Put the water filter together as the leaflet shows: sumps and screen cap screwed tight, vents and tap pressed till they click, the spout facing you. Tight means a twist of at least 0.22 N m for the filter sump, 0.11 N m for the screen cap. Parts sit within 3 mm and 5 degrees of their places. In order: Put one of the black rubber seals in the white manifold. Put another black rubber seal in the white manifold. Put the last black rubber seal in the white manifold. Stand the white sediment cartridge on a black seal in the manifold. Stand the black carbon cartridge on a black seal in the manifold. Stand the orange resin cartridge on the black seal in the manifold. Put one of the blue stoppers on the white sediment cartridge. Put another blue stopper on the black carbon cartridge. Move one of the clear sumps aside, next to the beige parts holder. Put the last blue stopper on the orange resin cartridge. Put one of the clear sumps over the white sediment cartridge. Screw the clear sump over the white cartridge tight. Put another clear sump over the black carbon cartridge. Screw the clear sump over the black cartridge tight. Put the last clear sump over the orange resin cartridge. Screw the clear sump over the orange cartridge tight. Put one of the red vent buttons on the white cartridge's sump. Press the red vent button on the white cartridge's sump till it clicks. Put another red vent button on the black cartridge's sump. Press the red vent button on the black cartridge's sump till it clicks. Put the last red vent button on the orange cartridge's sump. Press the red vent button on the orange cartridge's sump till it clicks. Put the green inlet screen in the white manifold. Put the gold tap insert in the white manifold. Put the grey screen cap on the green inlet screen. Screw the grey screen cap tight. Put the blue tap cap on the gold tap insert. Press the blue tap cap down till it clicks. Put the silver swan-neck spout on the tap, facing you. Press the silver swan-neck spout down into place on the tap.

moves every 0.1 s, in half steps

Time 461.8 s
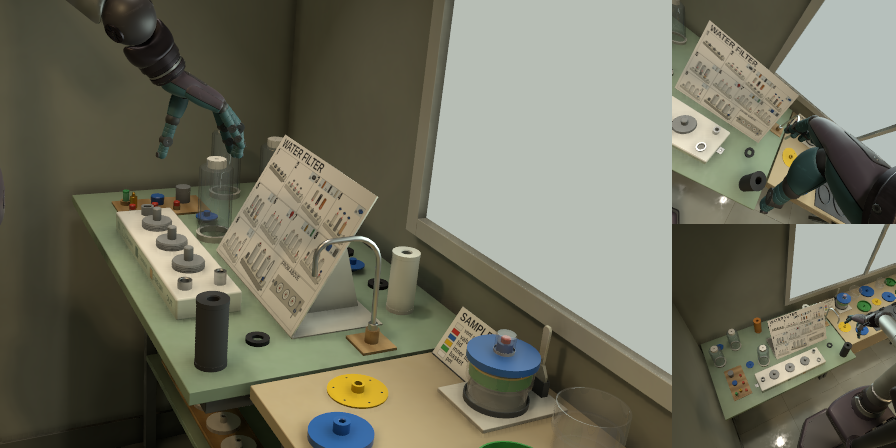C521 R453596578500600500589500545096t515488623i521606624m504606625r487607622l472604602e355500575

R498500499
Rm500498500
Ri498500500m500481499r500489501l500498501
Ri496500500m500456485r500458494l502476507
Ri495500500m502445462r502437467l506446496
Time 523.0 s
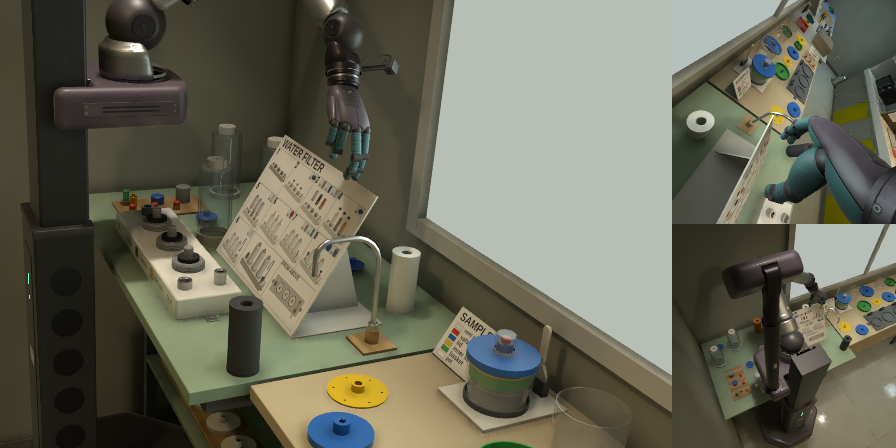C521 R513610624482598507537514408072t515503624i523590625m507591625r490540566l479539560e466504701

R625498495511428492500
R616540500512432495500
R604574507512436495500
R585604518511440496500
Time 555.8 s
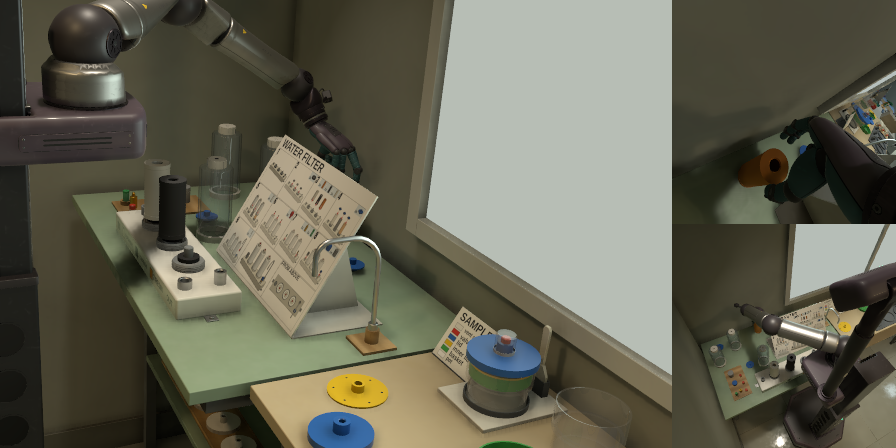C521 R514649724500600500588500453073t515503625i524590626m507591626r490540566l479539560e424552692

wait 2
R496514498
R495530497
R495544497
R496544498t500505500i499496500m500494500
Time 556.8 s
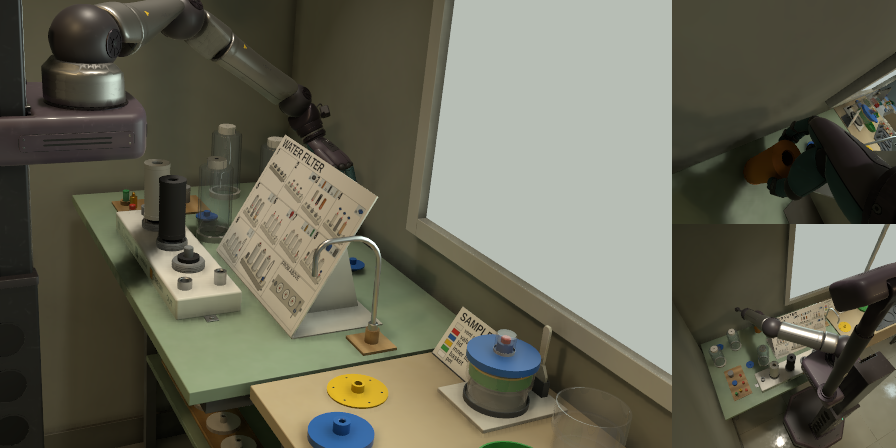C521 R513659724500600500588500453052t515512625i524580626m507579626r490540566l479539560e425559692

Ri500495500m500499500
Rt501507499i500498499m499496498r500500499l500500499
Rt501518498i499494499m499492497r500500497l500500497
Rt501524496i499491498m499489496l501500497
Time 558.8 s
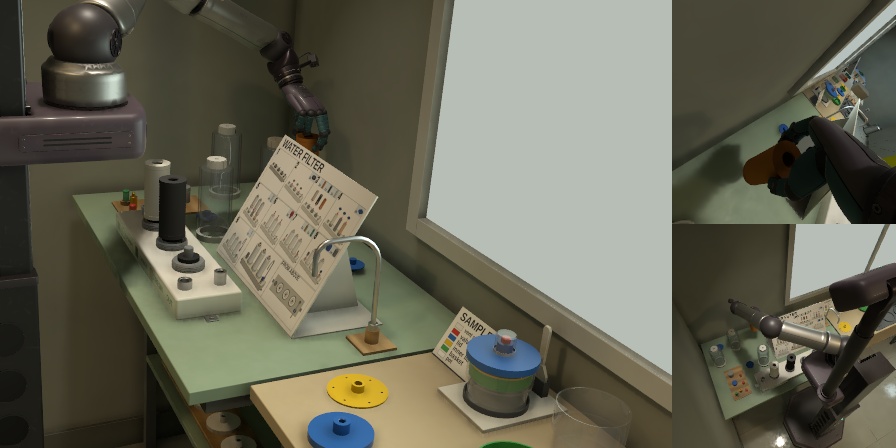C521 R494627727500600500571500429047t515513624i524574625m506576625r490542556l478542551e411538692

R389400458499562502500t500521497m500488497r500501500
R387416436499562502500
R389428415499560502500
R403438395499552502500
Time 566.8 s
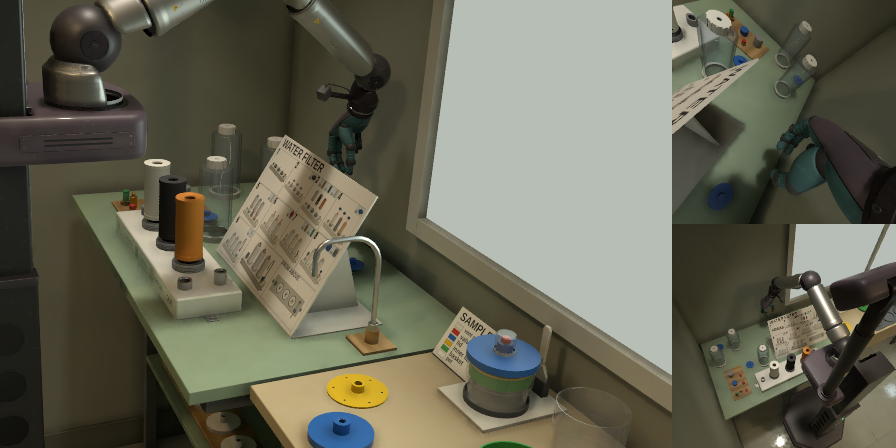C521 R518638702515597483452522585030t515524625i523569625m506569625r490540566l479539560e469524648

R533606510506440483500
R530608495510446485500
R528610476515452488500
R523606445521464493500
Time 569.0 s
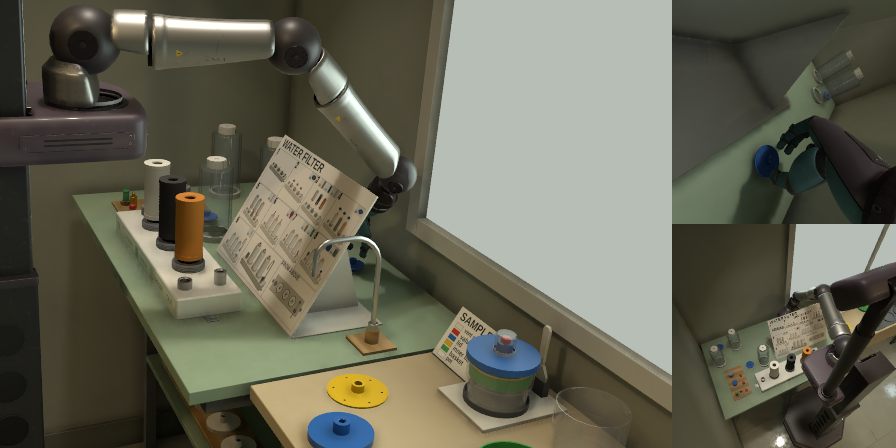C521 R526673676514598515427500568030t515524625i523569625m506569625r490540566l479539560e486559625

hold
R498496499
hold
hold
R499516497504500502500
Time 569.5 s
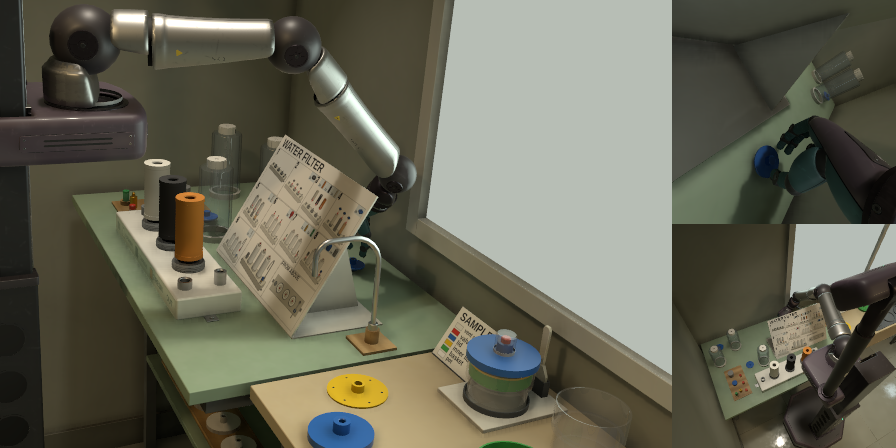C521 R525673676514598515427500568030t515524625i523569625m506569625r490540566l479539560e486558625

R499532497504500504500t500507500i500495500m500496500
R499536497504500504500
R500524500t500506500i500495500m500496500
R498510499502498501500t500505500i500495500m500496500
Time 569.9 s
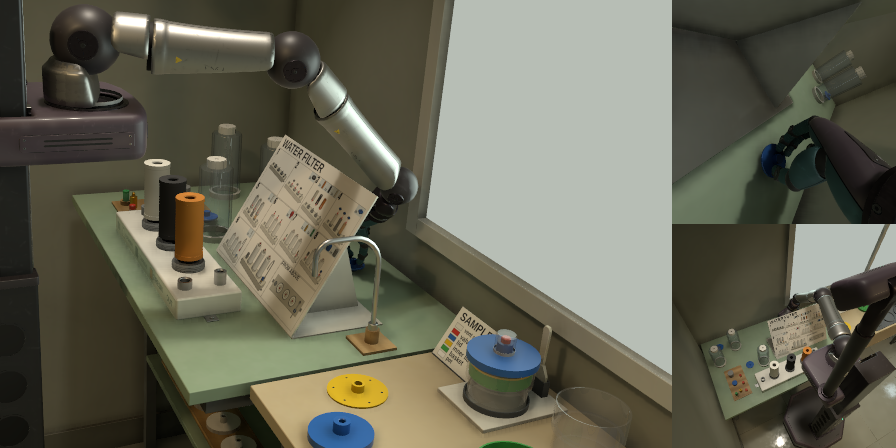C521 R526678676512598517427497568020t515530625i523565625m506565625r490540566l479539560e486565624

R498502499t500505500i500495500m500496500
Rt500505500i500495500m500496500
Rt500506500i500494500m500496500
Rt500501499i500499499m500496500
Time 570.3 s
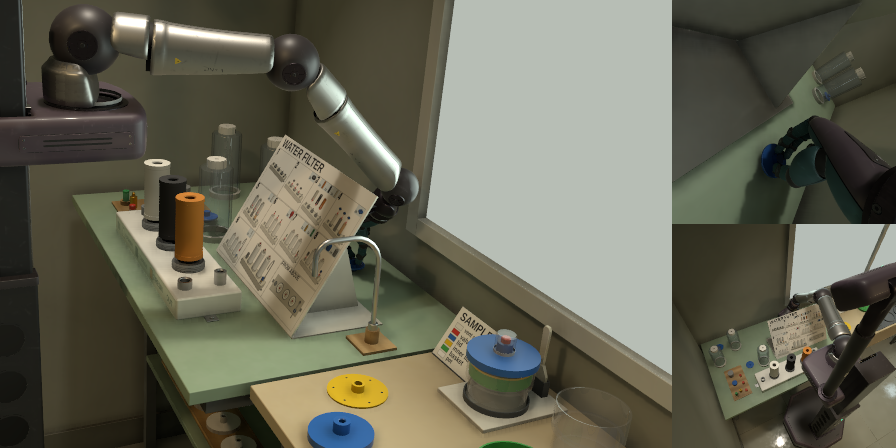C521 R526678676511598518426496567012t515534625i524560626m506561625r490540566l479539560e486566624

Ri500499499m500495500
Rm500495500
Rm500498500
Rt501506499i500498500m500500499
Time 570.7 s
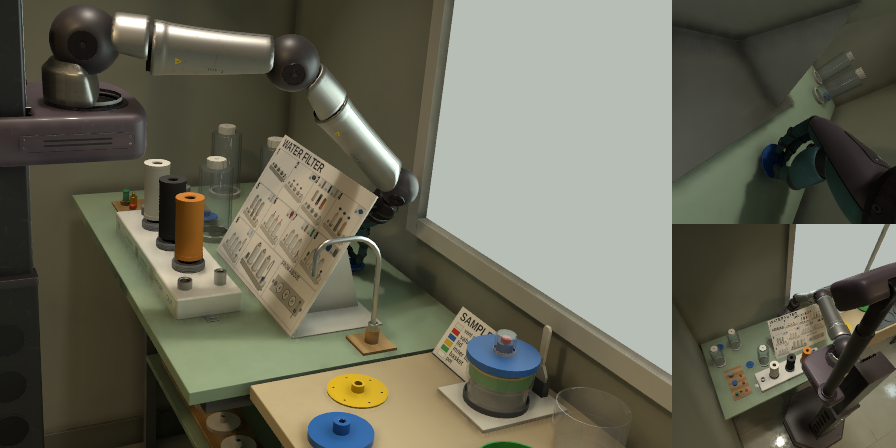C521 R526678676511598518426496567010t514533624i524560625m506556626r490540566l479539560e486566624

Rt501511497i499496499m500498498r500500497l500500498
R499496497t502513496i499495498m500496497l501500497
R498490499i499494498r500500497
R495480506499498497500t502511497r500500497l501501497
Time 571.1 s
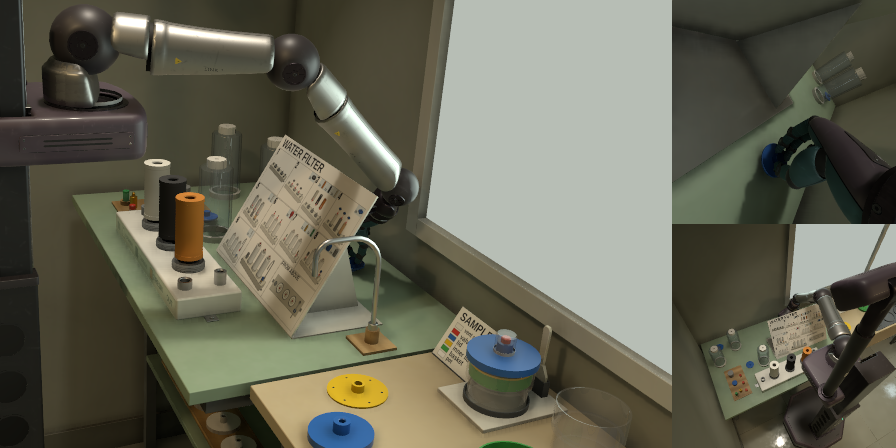C521 R526678676511598518426496567008t515536624i524560625m506556624r490540563l479539557e486566624

R487470516500494496500t501510497i499493498r500500497
R476460539500484491500r500500497l500500498
R463452564500474487500r500500497l500500498
R453444588501464485500
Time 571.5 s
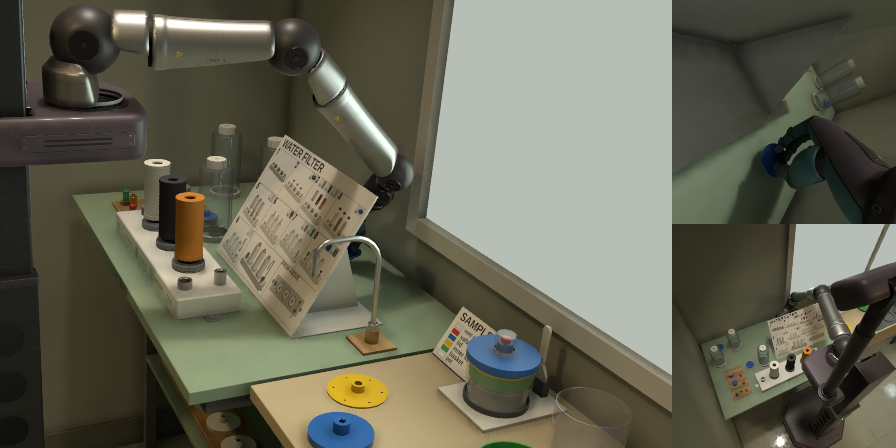C521 R523672682514597519421500561008t515536624i524560625m506556624r490540560l479540554e486558627

R450436600503460486500m500496499r500501497l500501498
R454420591502464492500
R465400574500472500500
R477376546498488508500r500501499l500501499e474426529
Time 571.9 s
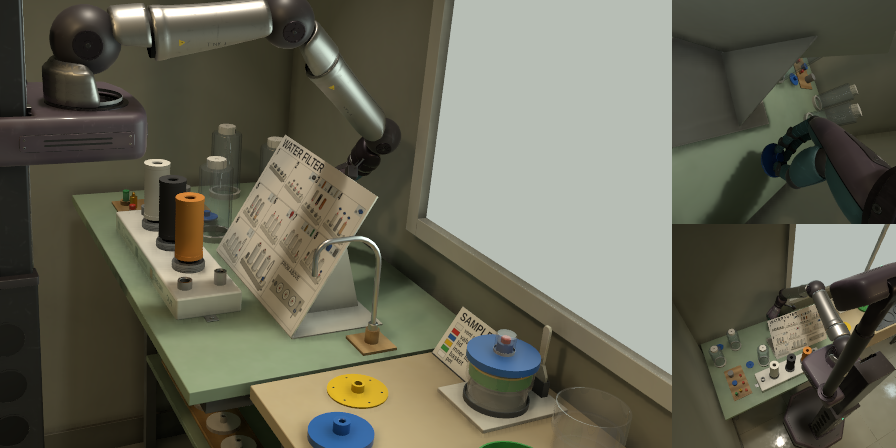C521 R515659698516596523410504543008t515536624i524560625m506556625r490541557l478541552e482548637

R484358523496504512500
R484344496496522512500
R482338478497534510500r499501499
R477338461498542508500
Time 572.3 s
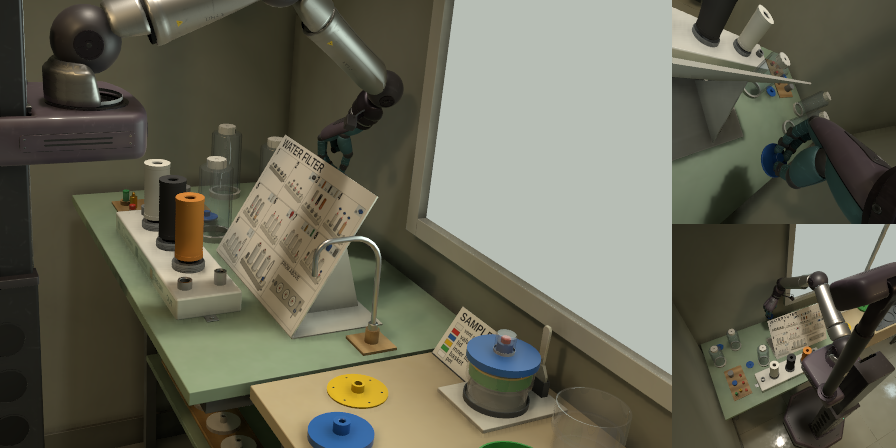C521 R512633700512597520414500551008t515536624i524560625m506556625r490542556l478542551e477528635

R471342452501544507500
R464346444502542505500e424362437
R458352436502538505500
R450356430500534504500
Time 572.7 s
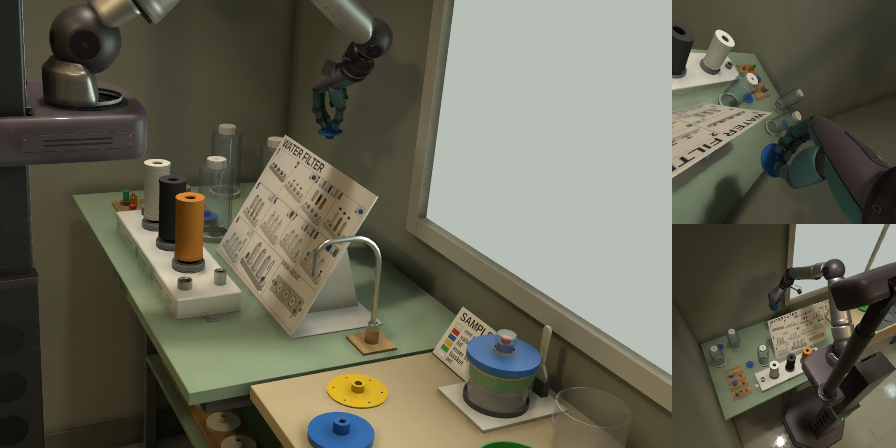C521 R507606691513598517429497571008t515536624i524560625m506556625r490542556l478542551e464503623

R445362427501532503500
R439364426499530502500
R431366427499528502500
R428368430499524502500
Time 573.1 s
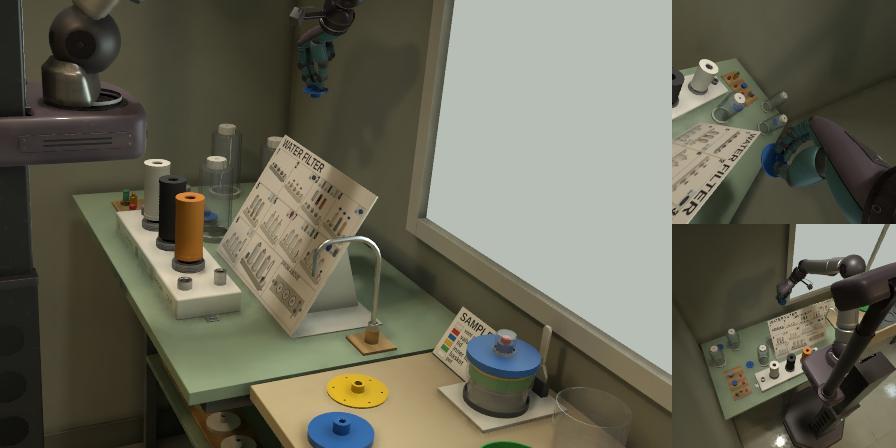C521 R498585680515598515442497582008t515536624i524560625m506556625r490542556l478542551e442484613

R429374433500520500500
R435390443500514500500
R447412455500510500500
R466446474
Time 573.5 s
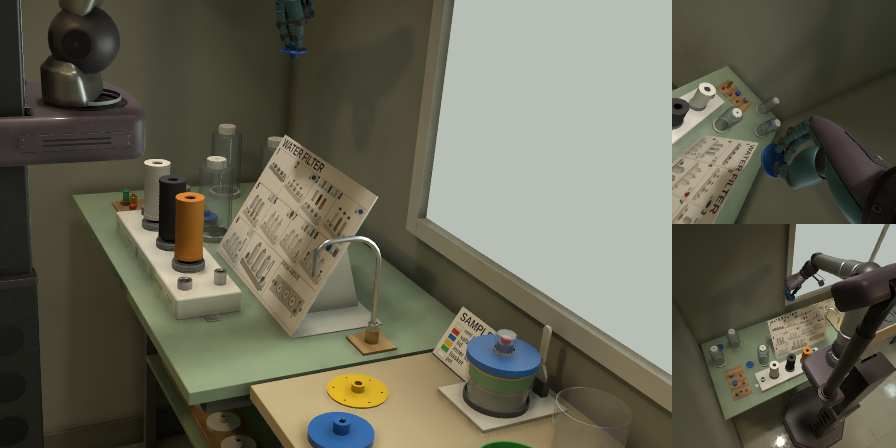C521 R485562668517598513453497588008t515536624i524560625m506556625r490542556l478542551e419475609

hold
R497492496
hold
hold
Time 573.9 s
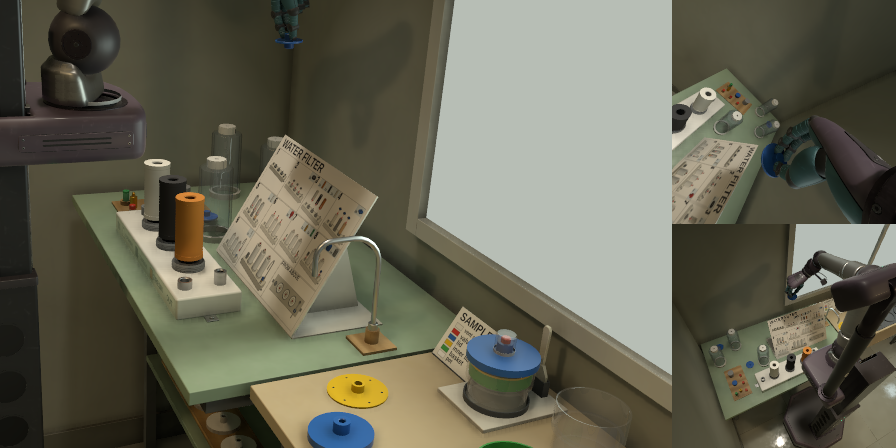C521 R483559667517598513454497589008t515536624i524560625m506556625r490542556l478542551e415475608

hold
B498506500
B494516500
B489527500
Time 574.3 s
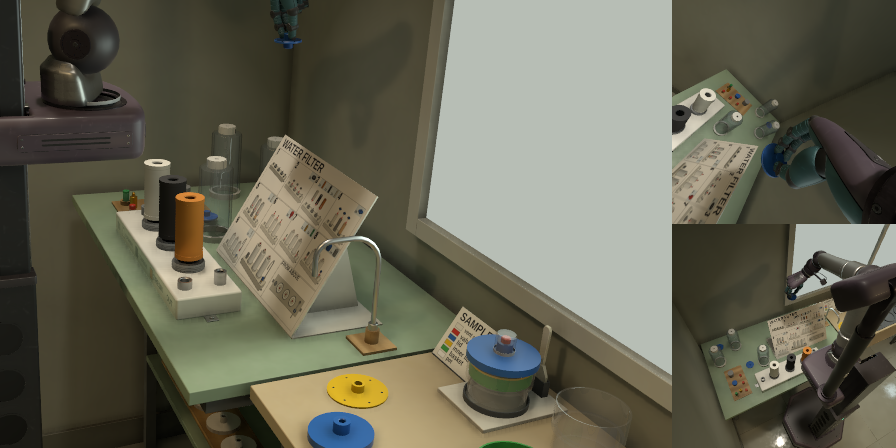C521 R482559668517598513454496589008t515536624i524560625m506556625r490542556l478542551e413475610

B484537500
R492498503 B481546501
B478552501
B477557501
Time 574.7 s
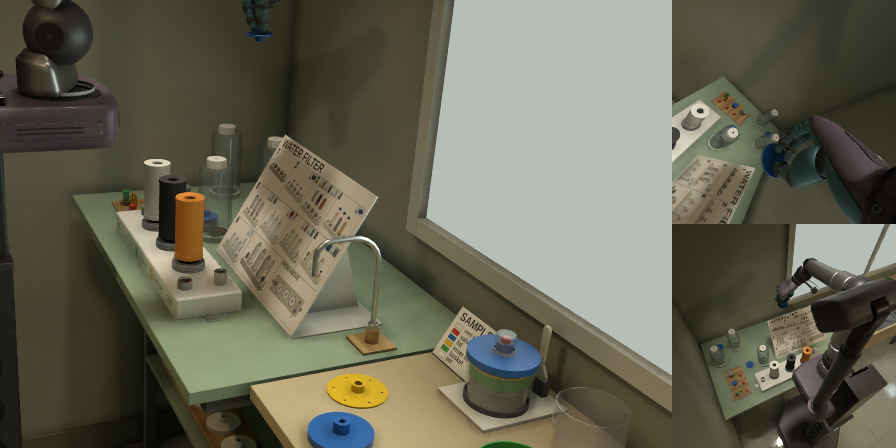C521 R468559680517598513454496588007t515536624i524560625m506556625r490542556l478542551e397475623

B475560500
B475561500
B476559501
B478556501
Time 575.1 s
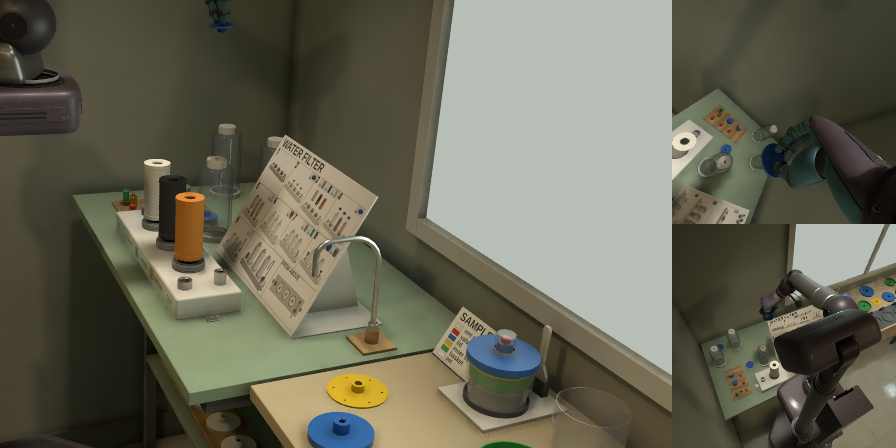C521 R447559698517598513453497588007t515536624i524560625m506556625r490542556l478542551e376475642

B479550500
B482543500
B486534500
B491524500
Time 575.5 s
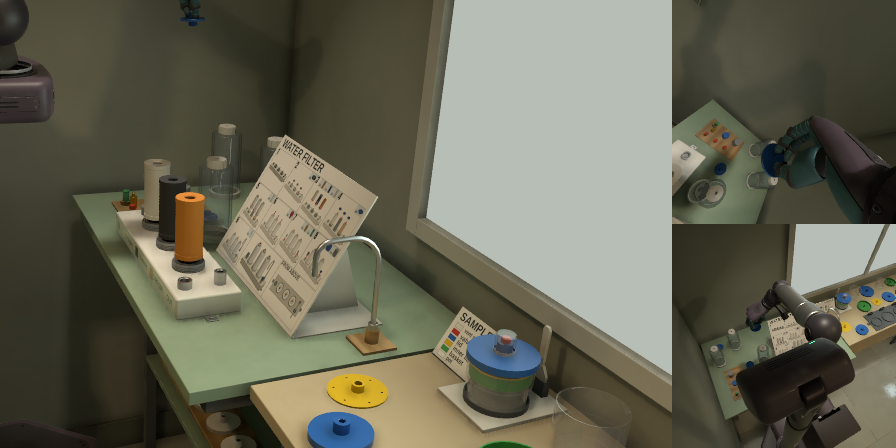C521 R428559714517598513453497588007t515536624i524560625m506556625r490542556l478542551e360475655

B495512500
hold
hold
hold
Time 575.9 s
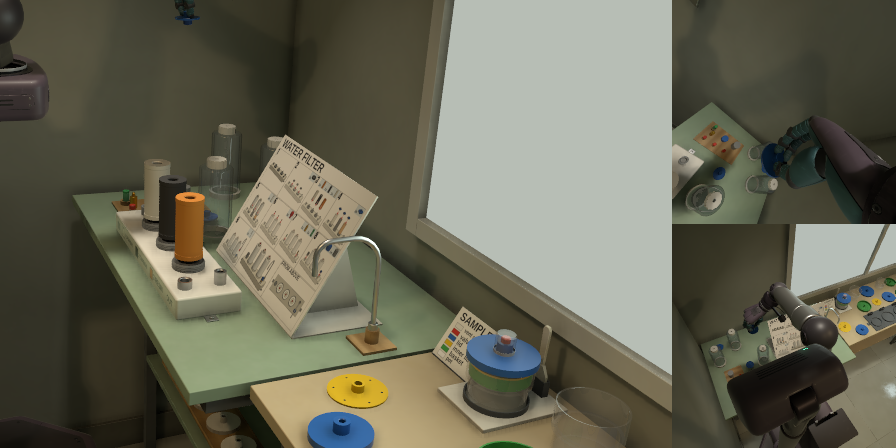C521 R426559716517598513453497588007t515536624i524560625m506556625r490542556l478542551e358475657

hold
hold
hold
hold
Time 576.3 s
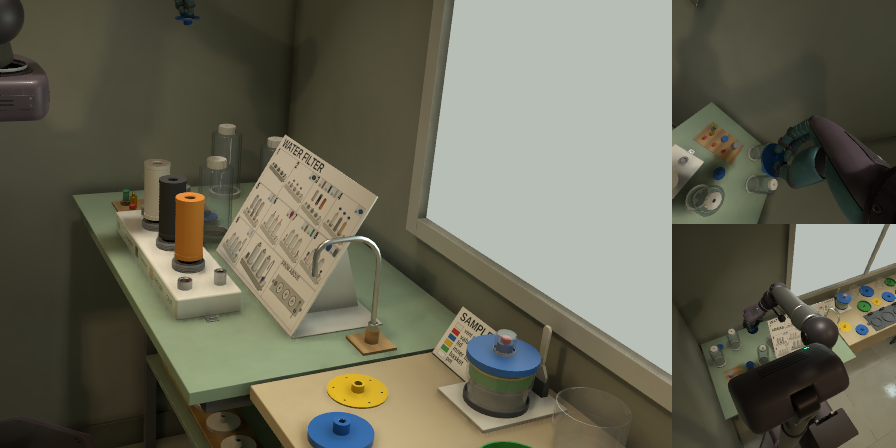C521 R426559716517598513453497588007t515536624i524560625m506556625r490542556l478542551e358475657

Rt501509498i498492498r500501500
hold
hold
hold
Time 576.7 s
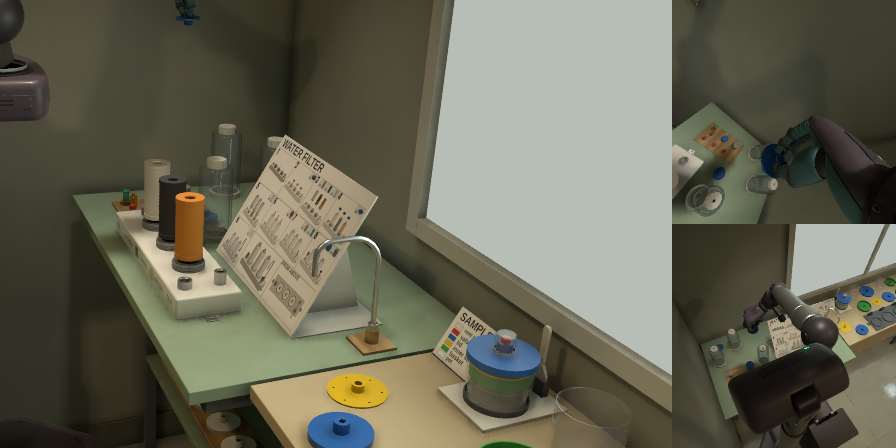C521 R426559716517598513453497588008t515535625i524559626m506556625r490543556l478542551e358475657

hold
R499504497
R499512497e500514500
R499524497e500526500
R496534498e498538499
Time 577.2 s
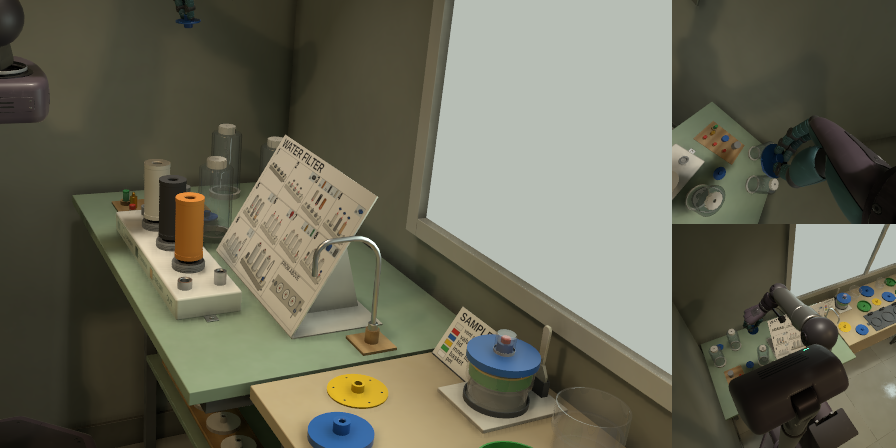C521 R426561716517598513453497588008t515535625i524559626m506556625r490543556l478542551e358477657

R496542498e500544500
R497554496e502548501
R499560497e504552500
R499560497e504552500
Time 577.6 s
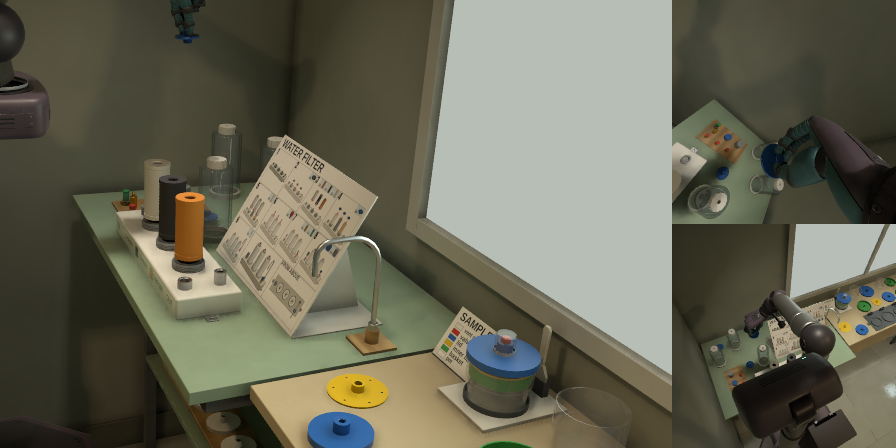C521 R426570716517598513453497588008t515535625i524559626m506556625r490543556l478542551e358485657

R498554499e502552501
R499550497e500552500
R498550499e500552500
R499548497e498552499
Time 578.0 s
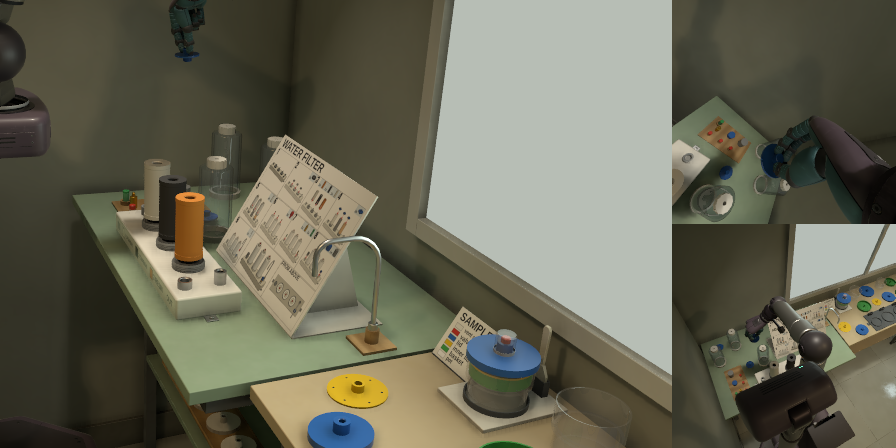C521 R426578716517598513453497588008t515535625i524559626m506556625r490543556l478542551e359494657

R499550497e500552500
R499552497e500552500
R499550497e500552500
R498552499e500552500
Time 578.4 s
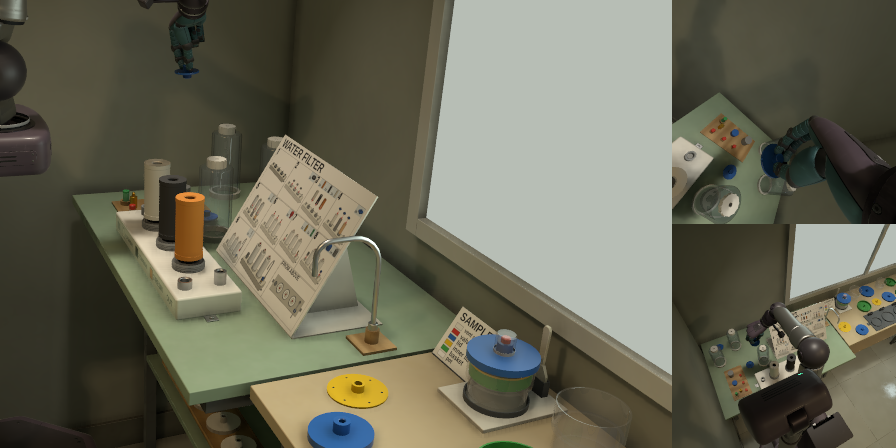C521 R426589716517598513453497588008t515535625i524559626m506556625r490543556l478542551e359503657

R498548499e498552499
R496550498e500552500
R497548496e498550499
R499546497e497550501
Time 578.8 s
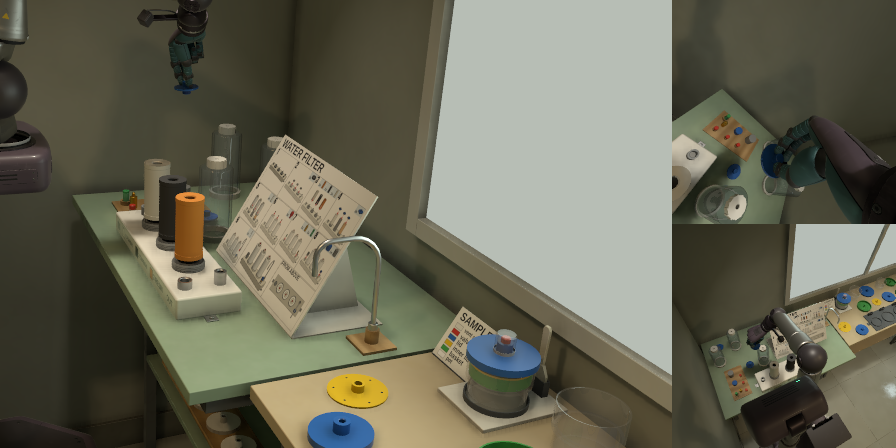C521 R426597716517598513453497588008t515535625i524559626m506556625r490543556l478542551e359512657

R499548497e499552502
R498552499e500552500
R498552499e500552500
R499550497e500552500
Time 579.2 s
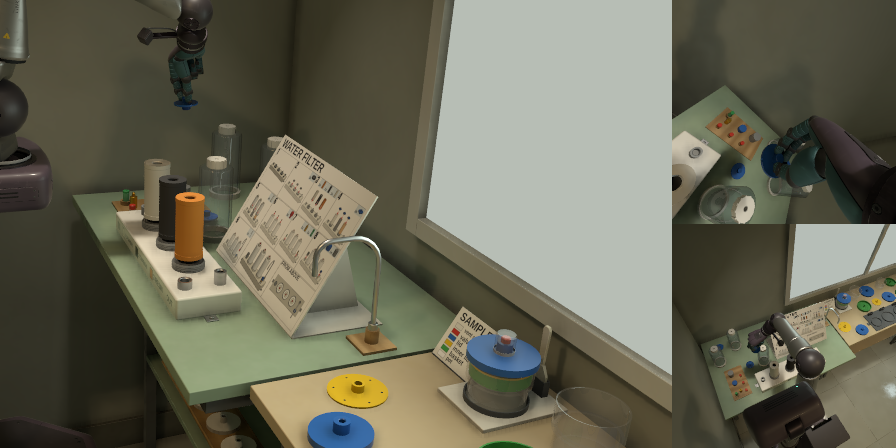C521 R426605716517598513453497588008t515535625i524559626m506556625r490543556l478542551e359521657

R499552497e500552500
R499550497e500552500
R499550497e500552500
R499550497e500552500
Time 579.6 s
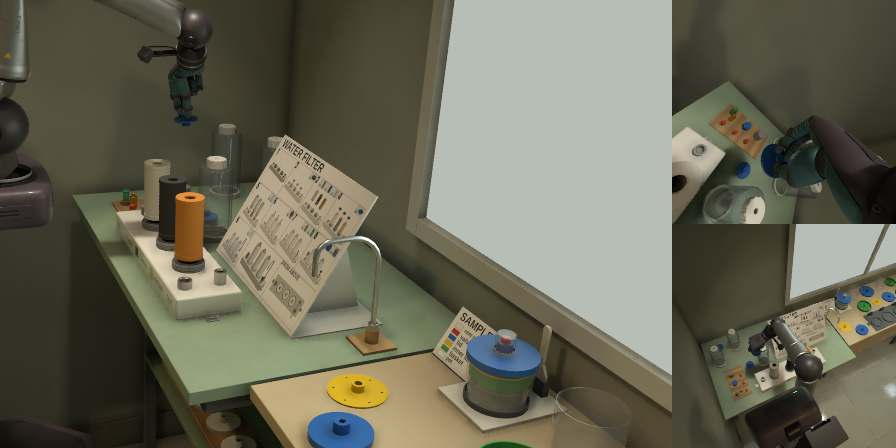C521 R426616716517598513453497588008t515535625i524559626m506556625r490543556l478542551e359530657

R498546499e498552499
R498538499e494550499
R498526499e494538499
R499514497t501511497i499493497m500498499e496522500
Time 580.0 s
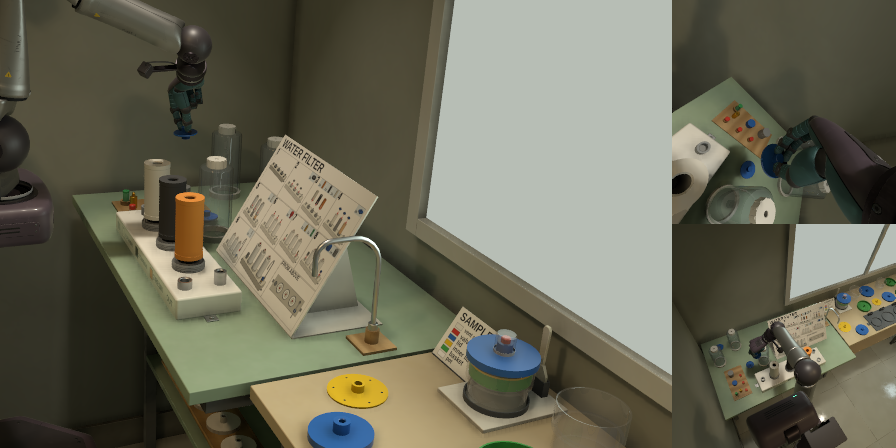C521 R426623716517598513453497588008t515535625i524559626m506556625r490543556l478542551e358539657

hold
hold
hold
R482500457500488500500
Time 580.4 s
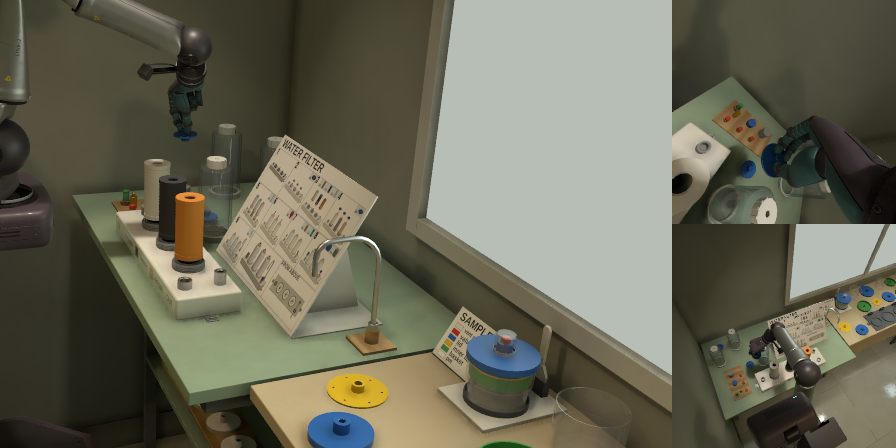C521 R426624716517598513453497588008t514535625i525559625m506556625r490543556l478542551e358540657

R465498415500474500500
R454496380500460500500
R450500373500452500500
R461516397499458502500
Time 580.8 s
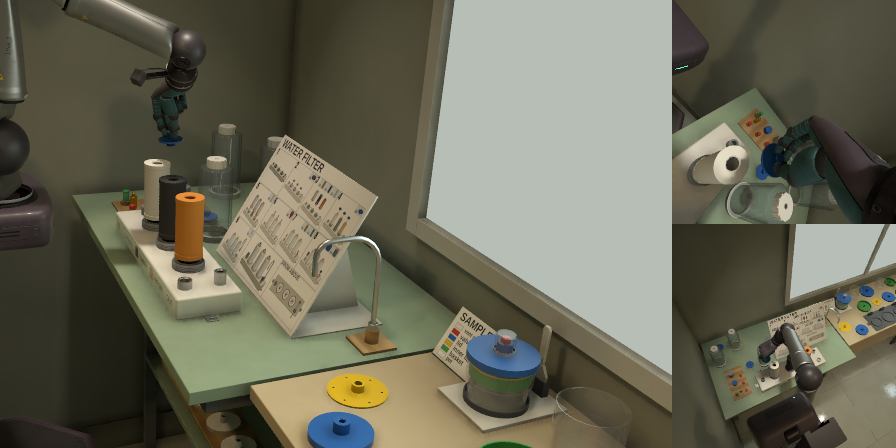C521 R419623699515598516437497577008t514535625i525559625m506557625r490543556l478542551e353539656

R471532429499468502500
R483530462499482502500
R493518483
hold
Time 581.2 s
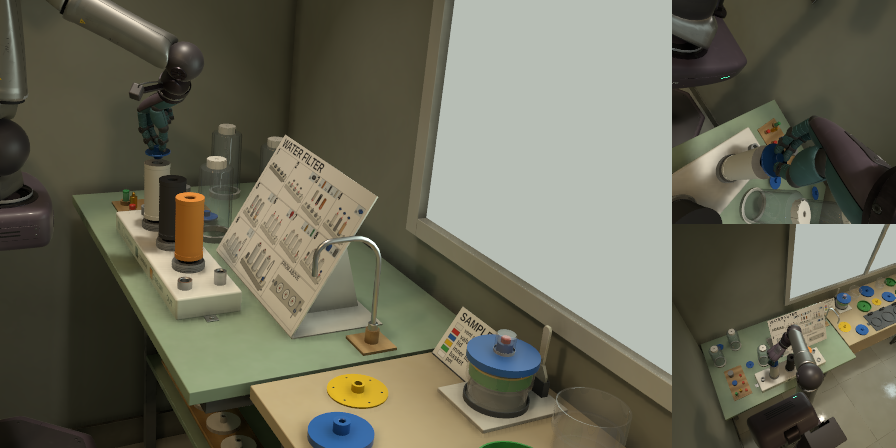C521 R416628690512598518426496568008t514535625i525559625m506557625r490543556l478542551e355539655

hold
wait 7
R501500498
hold
hold
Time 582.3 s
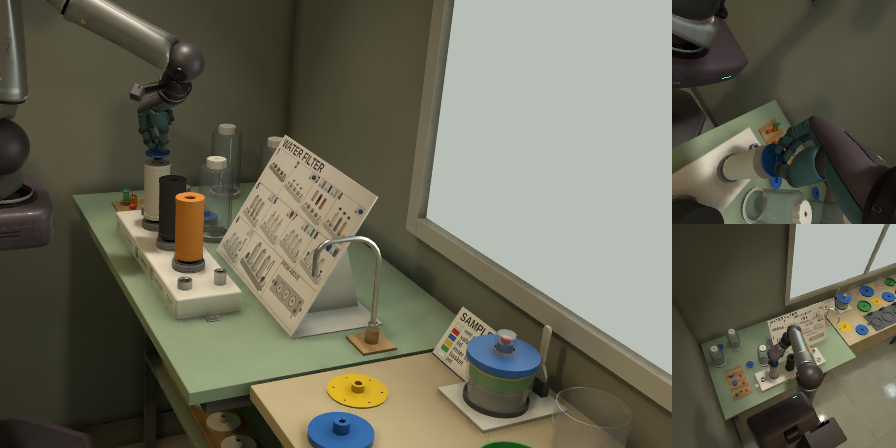C521 R416628690512598518426497568008t514535625i525559625m506557625r490543556l478542551e355539655

R499500497
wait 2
R500502500489500508500
R502504501479500514500
R504506502479500514500
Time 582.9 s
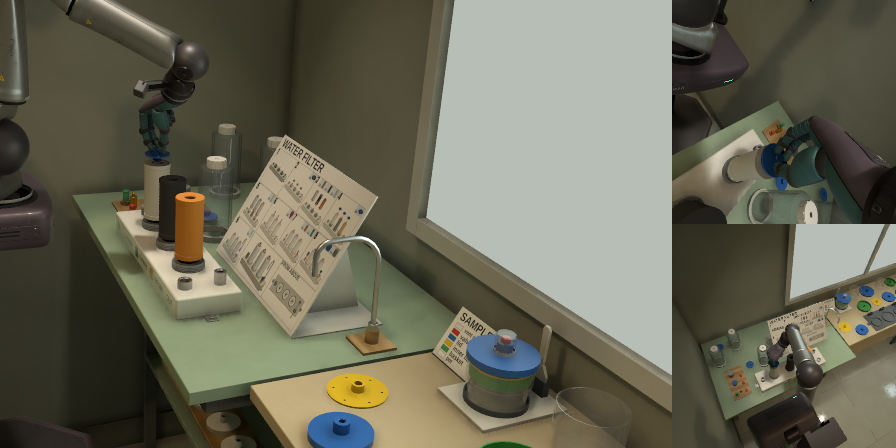C521 R416629690507599510427498568008t514535625i525559625m506557625r490543556l478542551e357540655

R502508501t502510497
R500512500
R498516499
R498518499t502507498i498495498m500498499
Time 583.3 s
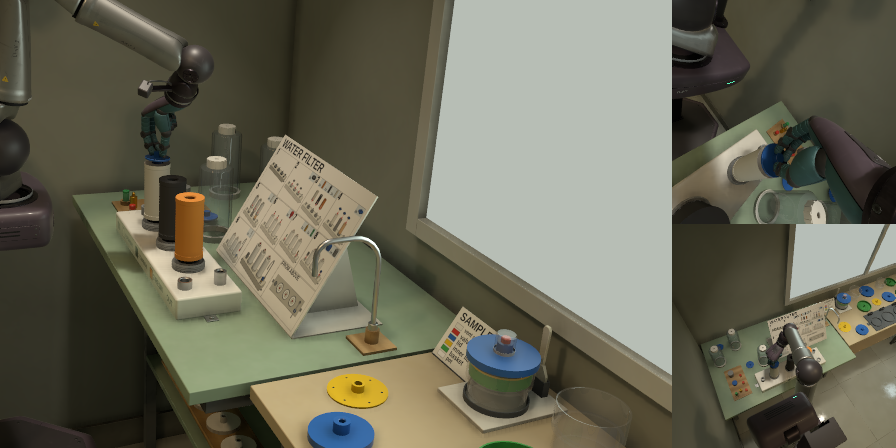C521 R416631690504600507427498568008t514535625i525559625m506557625r490543556l478542551e360540655

R498518499
R498514499
Rm500499500
hold
Ri499493498m500498500
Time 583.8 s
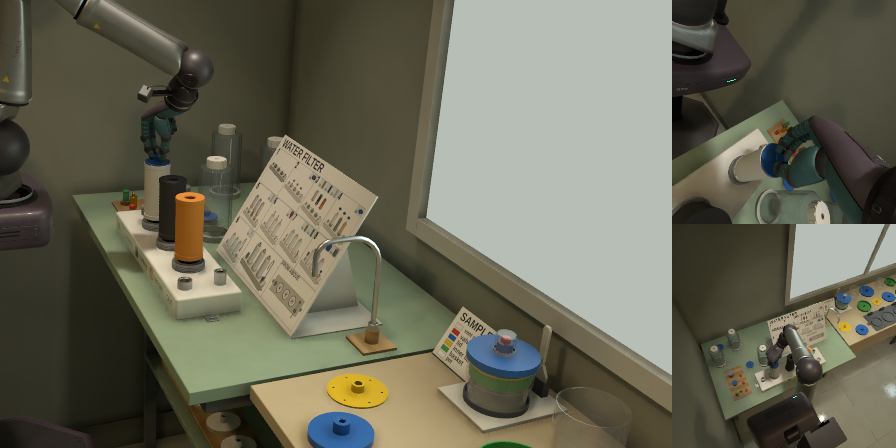C521 R416633690505600507427498568008t515535624i524560625m506556625r490543556l478542551e361540655

Rt501509497m500498499
R498500499t501510497i499492498m500497499
hold
hold
Ri498493497
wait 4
Ri499493498
Rt500505499i499497499m500499500
R499498497500498500500t500499500i500501500m500501500
R500484500500500500500t500498500i500502500m500502500
R504470506500506500500t500496500i500504500m500504500
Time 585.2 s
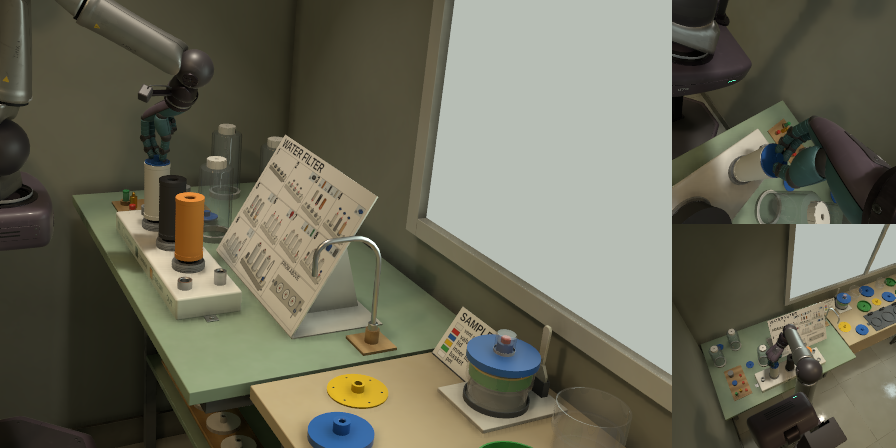C521 R416632690504600507426498568011t515534625i524561625m507557625r490543556l478542551e361540655

R512466524498516499500t500491500i500509500m500512500r500499502l500499501
R523474543497528496500t500497500i500504500m500506500r500497503
R537488568497542496500t500494500i500505500m500508500r500498506l501498505
R545500588497556496500i500501500r500499505l501499505
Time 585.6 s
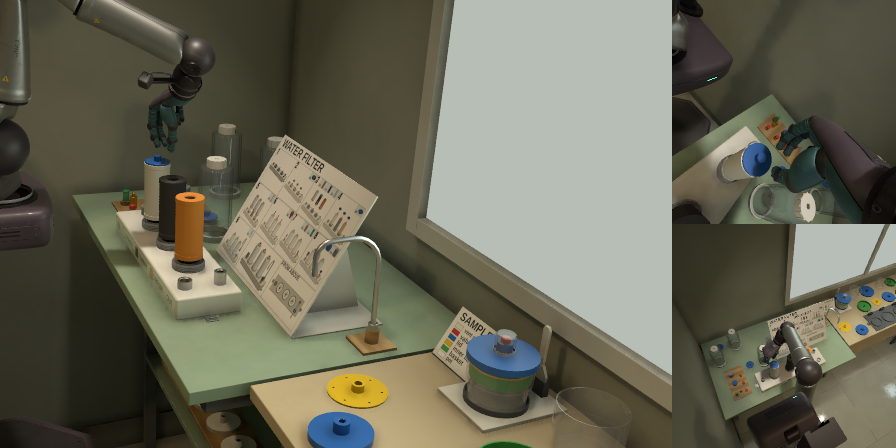C521 R419628695506600505434500575024t515528625i524568625m507566625r490541558l478541552e360540656

R552514605497568496500l501499503
R550524609496574494500r500500502l500500502
R536520579498554495500r500500502l500500502
R518510540500530496500r500500502
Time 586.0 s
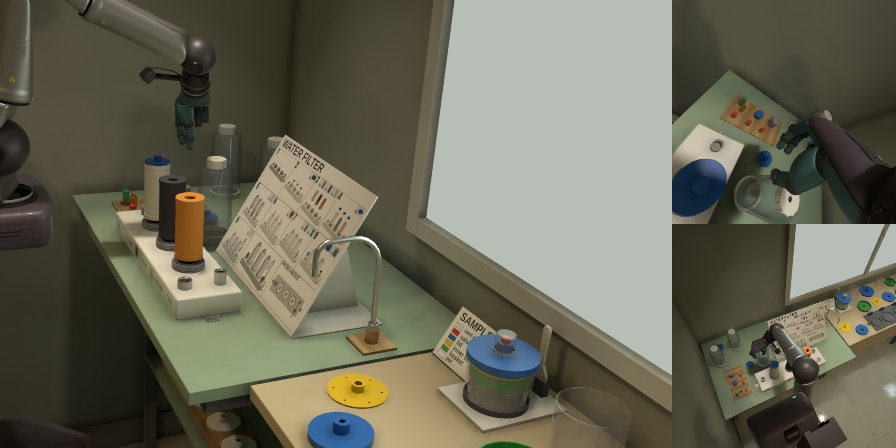C521 R429631714509600499471504596030t515525625i524569625m507569625r490540564l478539558e362540658

Rr500500502l500500502
Rl501500501
Rr500500501
hold
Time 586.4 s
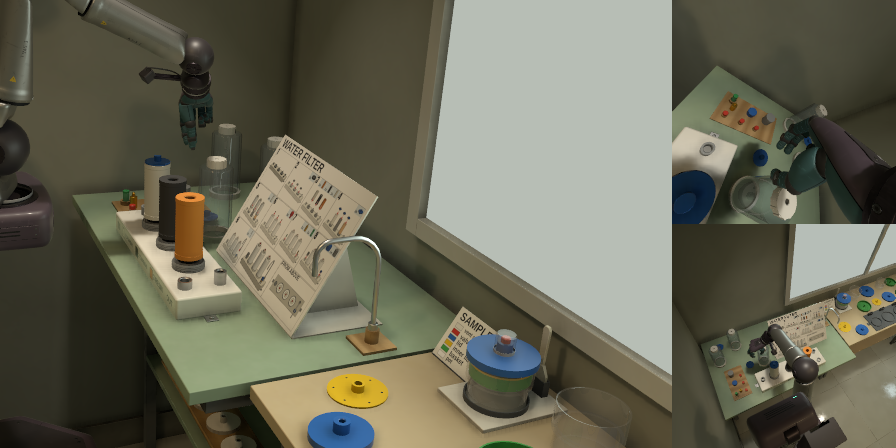C521 R429631715510599499476504597030t515525625i524569625m507569625r490540566l479539559e362540659

hold
R511518530499524497500
R523538561498546495500
R531558581497564492500
